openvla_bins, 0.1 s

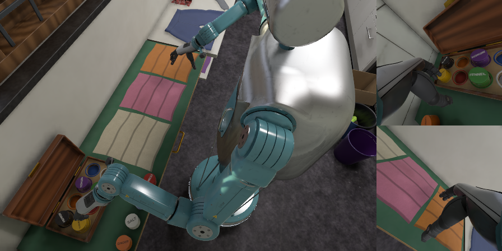R -24 -308 1128, -4 53 85, -96 -26 12, 96, tips 15 -12 123, 21 106 124, 4 106 125. L -315 282 763, -5 53 85, 88 -38 29, 62, tips 16 -8 125, 21 -85 126, 4 -86 125. Base. Camera 1696, 4 -53 -85

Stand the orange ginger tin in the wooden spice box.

128 128 128 128 128 128 255 128 128 128 128 128 128 128 128 128 138 138 122 128 128 128 166 128 128 128 128 128 128 128 128 128 128 128 128
